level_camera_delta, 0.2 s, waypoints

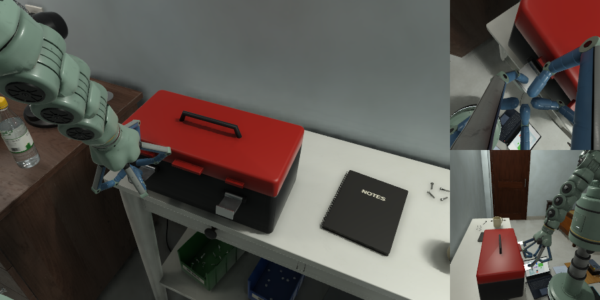R -200 589 585, 7 90 43, 90 12 -42, 9, tips 0 1 191, 15 -5 133, 9 13 133, -9 13 133, -15 -5 133. Camera 703, -1 67 75, 100 1 0

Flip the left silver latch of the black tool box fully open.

R500490499500500500499t500498501i500500500m500500500r500500500l500500500
